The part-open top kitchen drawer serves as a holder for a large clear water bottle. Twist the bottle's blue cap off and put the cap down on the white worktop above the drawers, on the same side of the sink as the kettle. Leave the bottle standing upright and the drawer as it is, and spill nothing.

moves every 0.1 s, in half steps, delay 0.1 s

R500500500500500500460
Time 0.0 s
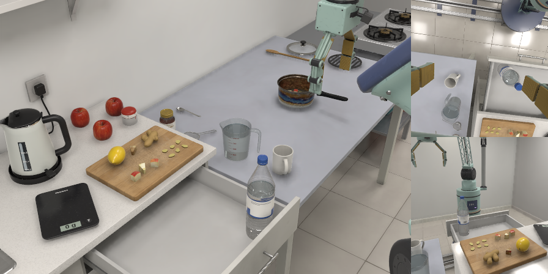C534 R588659558500600500437500423176e603530450

R496502498500510500460
R491504496500524500460
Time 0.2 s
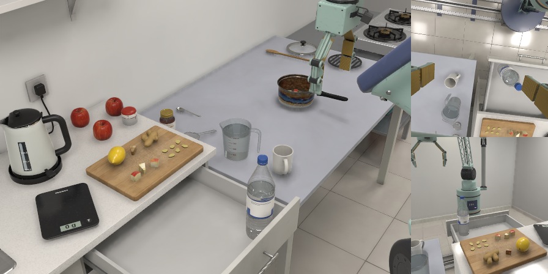C534 R588659558500600500436500423170e603530450

R480506491500542500460
R470510489500558500460
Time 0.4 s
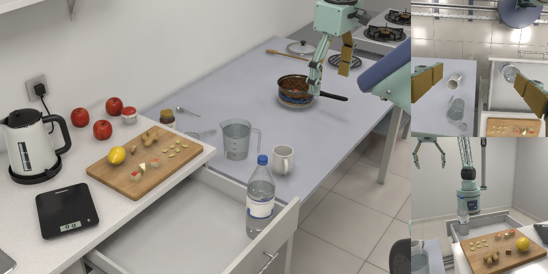C534 R587660557500600500428500431142e603530450

R459514484500566500460
R450520480500568500460
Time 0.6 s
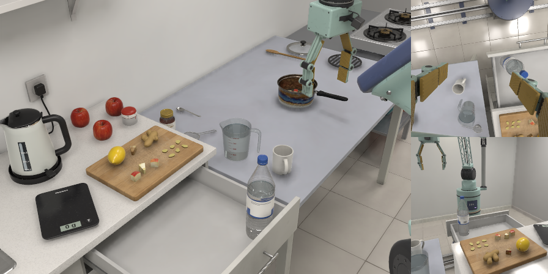C534 R582662556500600500411500455120e601530449

R443522475500568500460
R435526473499568502460
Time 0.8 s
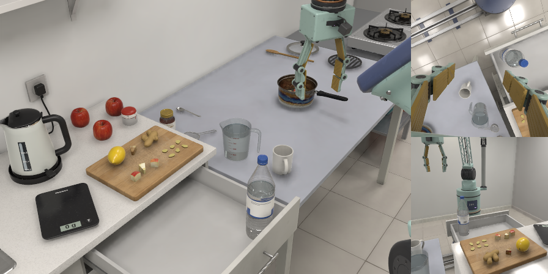C534 R577663554501600500404501472099e600530449

R432530471501568503468
R432534471501568503500
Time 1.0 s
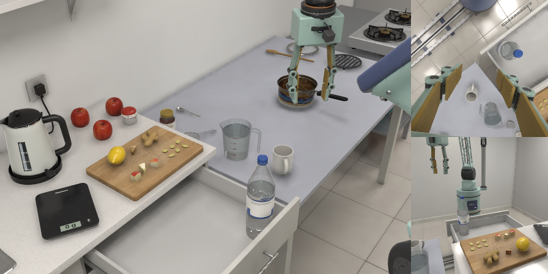C534 R569667550501600500400501503063e597530448

R434534470501570503500
R437538474498568504500
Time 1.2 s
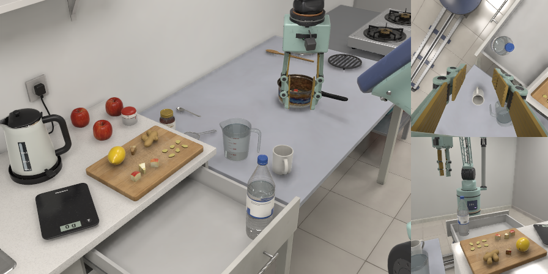C534 R563670548502600501403501522060e596530448

R437540474498568504500
R439544475500568504500
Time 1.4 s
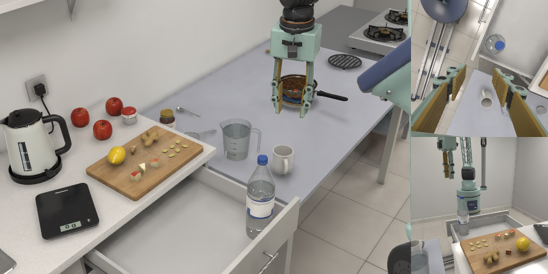C534 R557674545502600500411501546060e593530449

R444546477500568504500
R454546479500570504500
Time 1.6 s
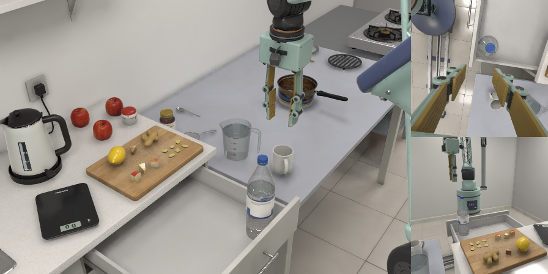C534 R550679542501600501426501567060e590531450

R461546485498570504500
R466542487499568502500
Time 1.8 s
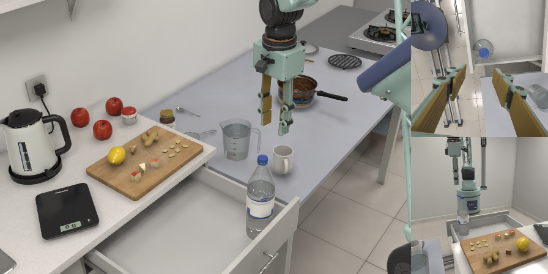C534 R546684540501600500445500584060e587532452

R474538488499568502500
R480536491501568503500
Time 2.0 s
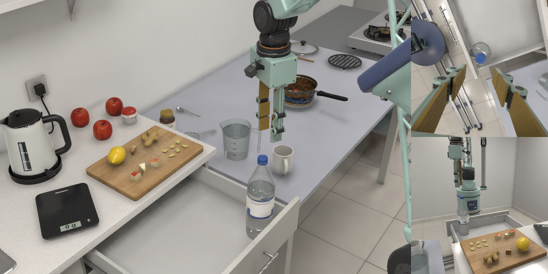C534 R542689539501600500474501596060e584534455

R485528493501568503500
R488524497501568503500
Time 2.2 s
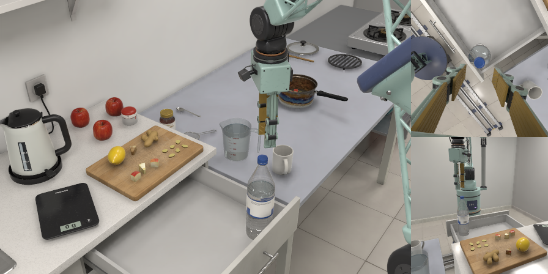C534 R540692538501600500492500600060e583534456

R493520497499558502500
R497514497499544502500
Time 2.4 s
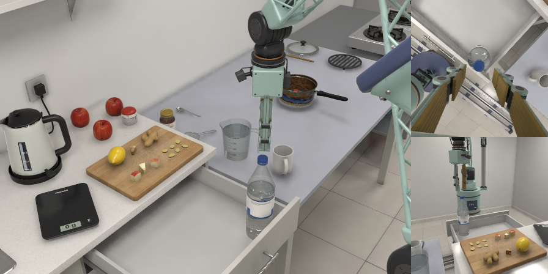C534 R539694538500600500521500598060e581535457

R498508499500526500500
R500502500502510501500
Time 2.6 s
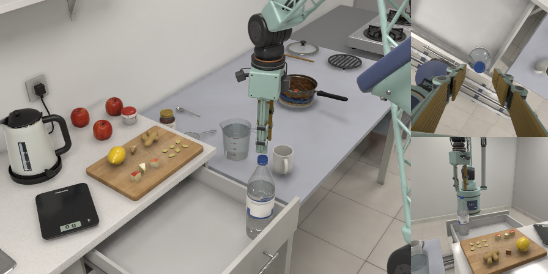C534 R539696538500600499532500595060e581535458

hold
hold
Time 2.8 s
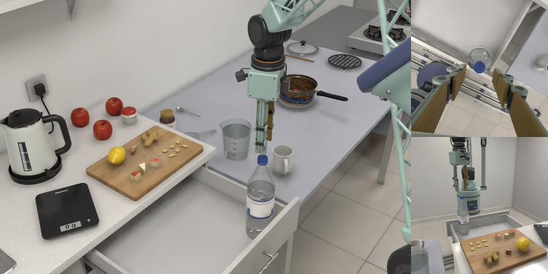C534 R539695537500600500533500594060e581535458

R500502500
R500510500
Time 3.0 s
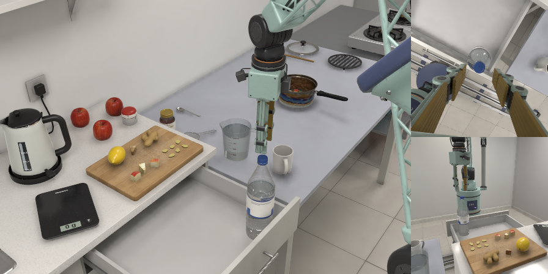C534 R539695538500600500533500595060e581535457

R500522500
R497536501
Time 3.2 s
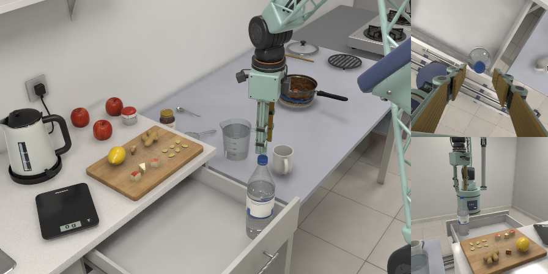C534 R539697537500600500532500595060e581535458

R498544499
R500542500
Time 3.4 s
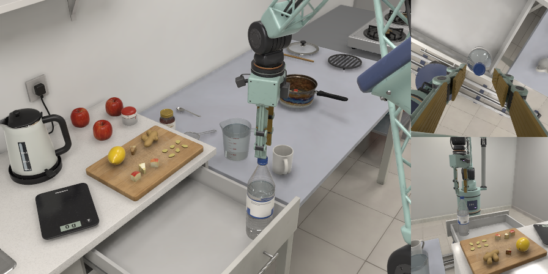C534 R539701538500600500532500595060e580536460

R500536500500500500500
R500524500
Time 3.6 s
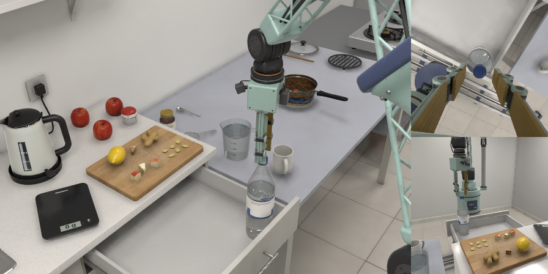C534 R539706538500600500532500595060e578537463

R501514498
R501506498
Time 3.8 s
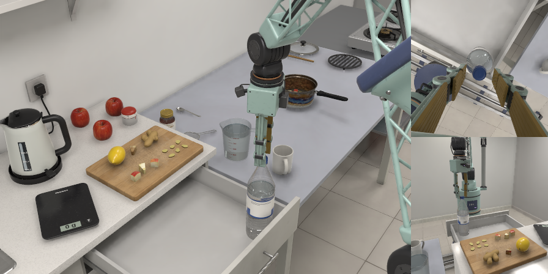C534 R539708537500600500532500595060e577538465

R500502500
hold
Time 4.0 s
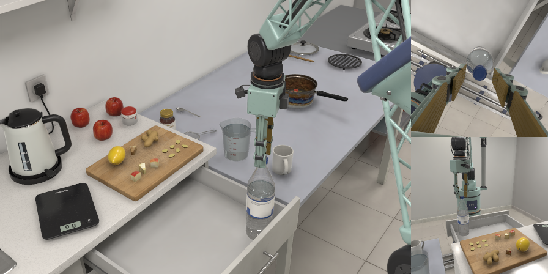C534 R539708537500600500532500595060e577539465

hold
R500500500500500500466
hold
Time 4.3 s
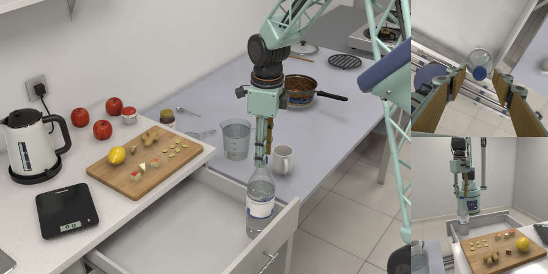C534 R539708537500600500532500595060e577539465

hold
hold
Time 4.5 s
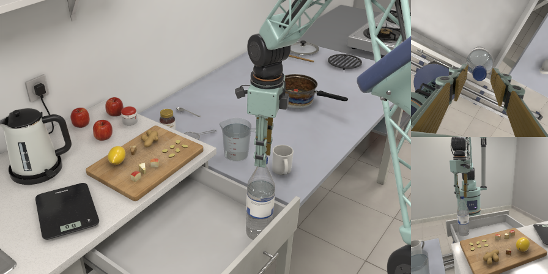C534 R539708537500600500532500595045e577539465

hold
hold
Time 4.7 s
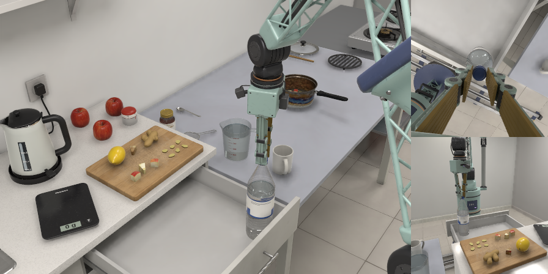C534 R539708538500600500532500595030e577539465

R500502500500500500494
R500512500
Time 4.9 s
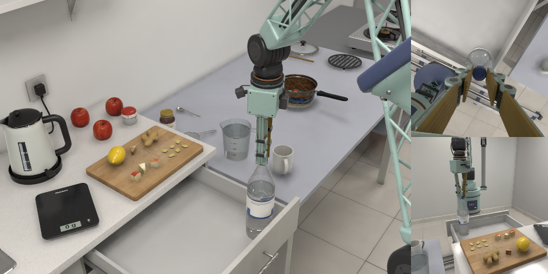C534 R539708538500600500532500595030e577539465

R500524500
R500532500
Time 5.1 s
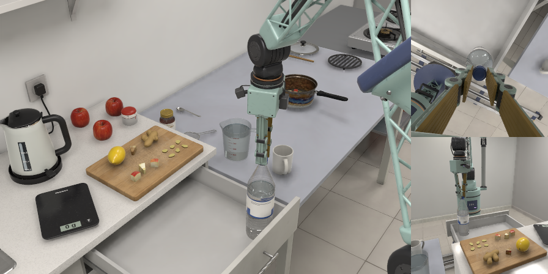C534 R539708538500600500532500595030e577539465

R500540500
R500542500500494500500
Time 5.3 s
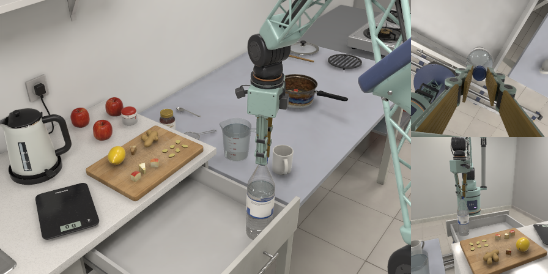C534 R539708538500600500532500595030e577539466

R500542500500488500500
R500542500500480500500
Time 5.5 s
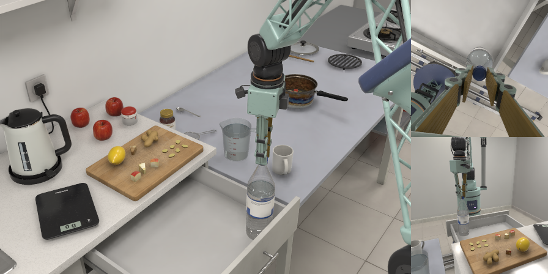C534 R539708538500600500531500595030e577539466

R500542500500474500500
R500542500500468500500
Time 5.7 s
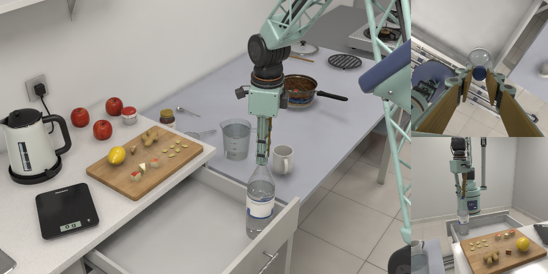C534 R539708538500600500523500597030e577539466

R500542500500462500500
R500542500500458500500
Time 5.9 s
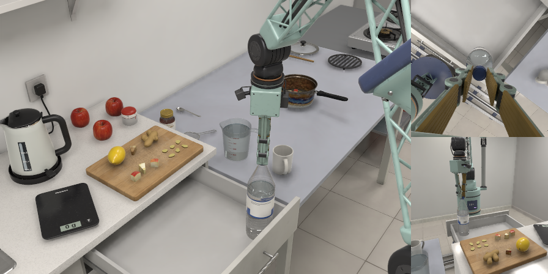C534 R539708538500600500514500599030e577539466

R500542500500460500500
R500542500500474500500
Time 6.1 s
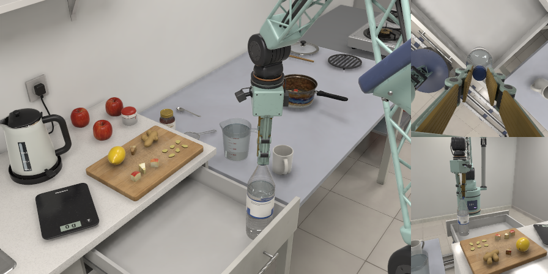C534 R539708538500600500496500600030e577539466

hold
hold
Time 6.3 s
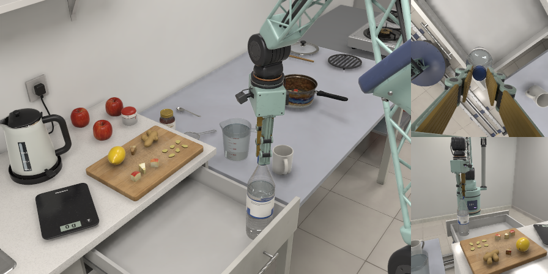C534 R539708538500600500489500599030e577539466

R500534500500484500500
R500526500500468500500
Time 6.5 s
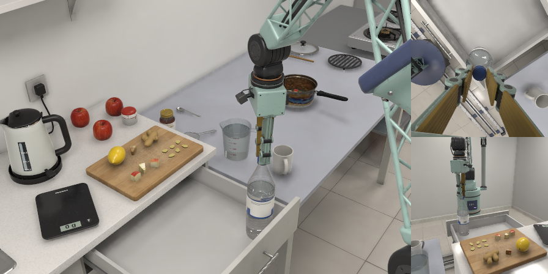C534 R539708538500600500488500599030e577539466

R500516500500460500500
R500510500500456500500
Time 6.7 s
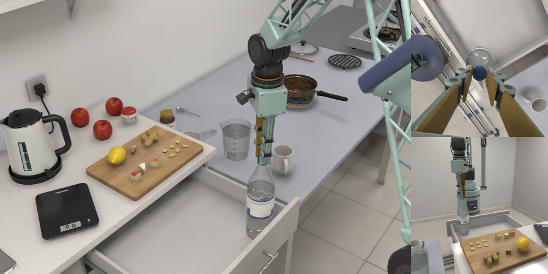C534 R539708538500600500474500597030e577539466

R500508500500442500500
R500508500500426500500
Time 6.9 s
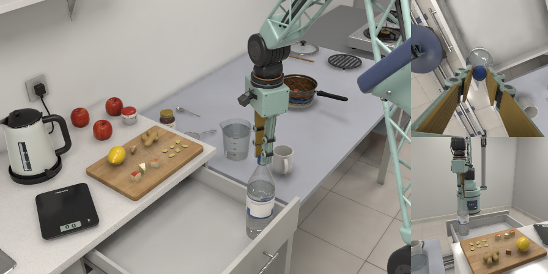C534 R539708538500600500463500593030e577539465

R500508500500418500500
R500508500500416500500
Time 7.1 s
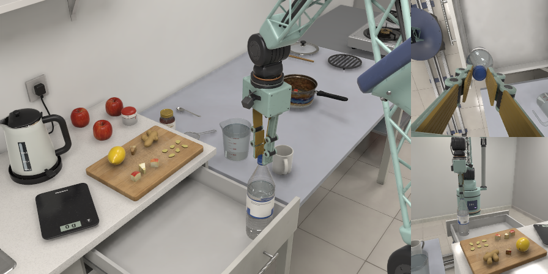C534 R539708538500600500434500575030e577539465

R500508500500416500500
R500508500500416500500
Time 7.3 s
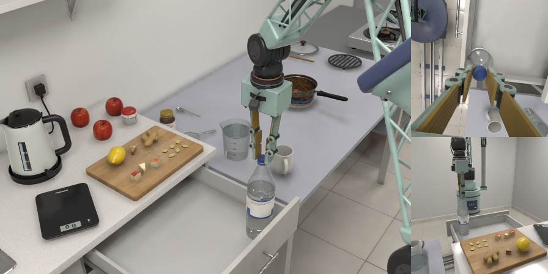C534 R539708538500600500414500552030e577539465

R501510498500416500500
R501510498500416500500
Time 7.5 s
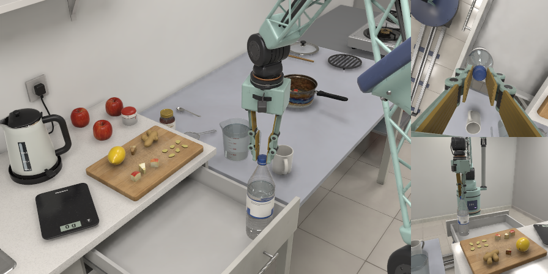C534 R539708538500600500403500524030e577539465

R500510500500416500500
R500510500500416500500
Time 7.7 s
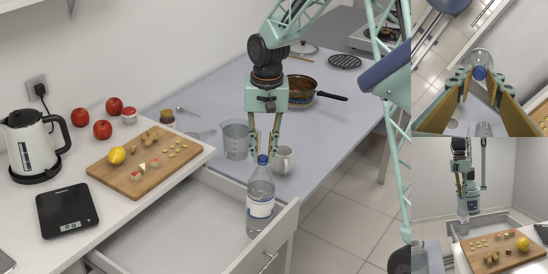C534 R539708538500600500400500501030e577539465

R501510498500416500500
R501510498500416500500
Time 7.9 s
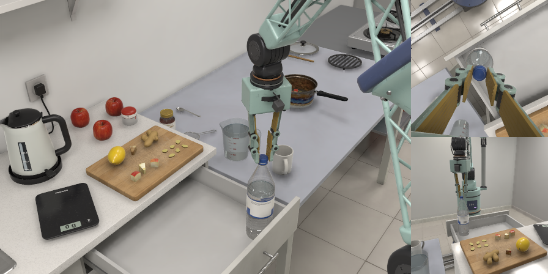C534 R539708538500600500404500471030e577539465

R500510500500416500500
R500510500500416500500
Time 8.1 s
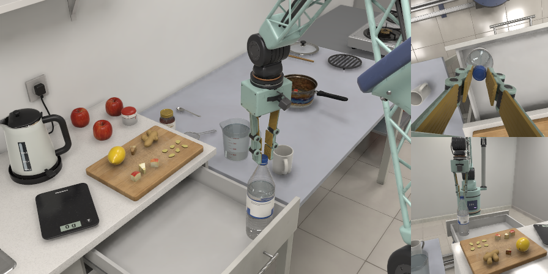C534 R539708538500600500417500444030e577538465

R500510500500416500500
R500510500500416500500
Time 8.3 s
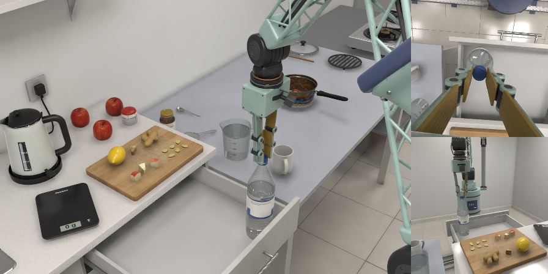C534 R539708538500600500438500421030e577538465

R500512500500416500500
R500512500500416500500
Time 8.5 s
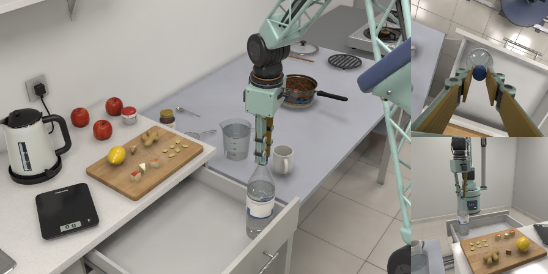C534 R539708538500600500465500406030e577538465

R500512500500416500500
R500512500500416500500
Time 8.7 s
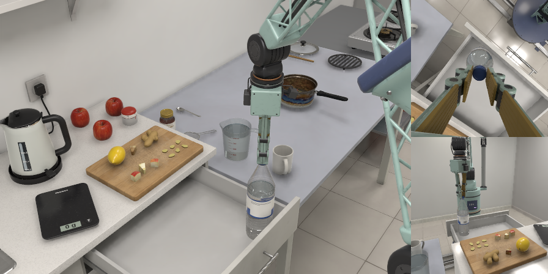C534 R539708538500600500494501400030e577538465

R500512500500416500500
R500512500498416499500
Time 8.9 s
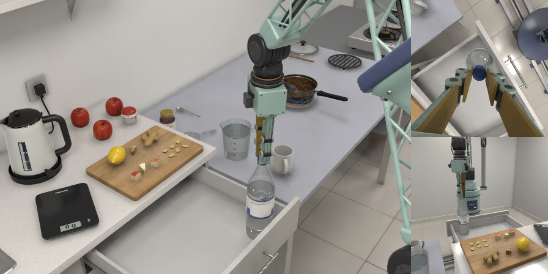C534 R539708538500600501532501405030e577538465

R500512500498416499500
R500512500500416500500
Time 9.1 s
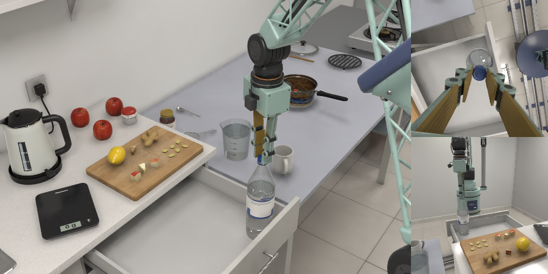C534 R539708538500600500553500415030e577538465

R501512498500416500500
R500512500500416500500
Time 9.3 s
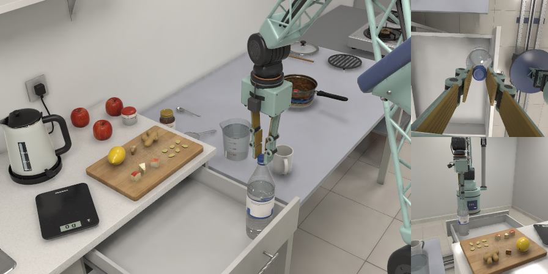C534 R539708537500600501581501441030e577538465

R500512500498424499500
R500512500498434499500
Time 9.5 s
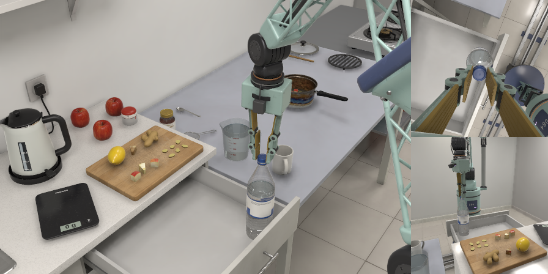C534 R539708537500600500594500467030e577538465

R500506500500450500500
R500498500500468500500
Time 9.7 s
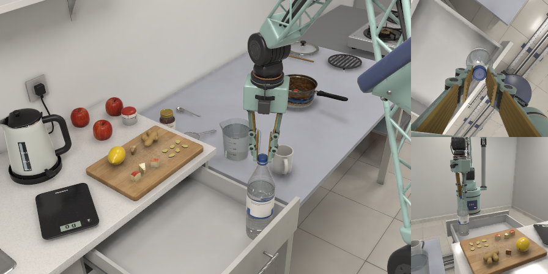C534 R539708538500600500599500484030e577538465

R500486500500484500500
R500474500
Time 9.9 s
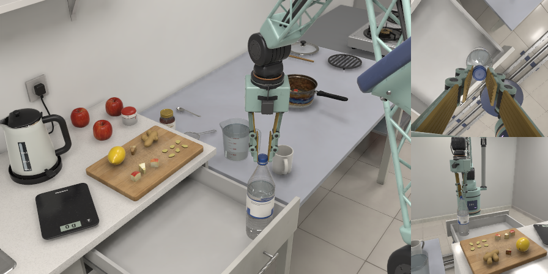C534 R539707538500600500600500498030e578538464

R501472498
R500476500
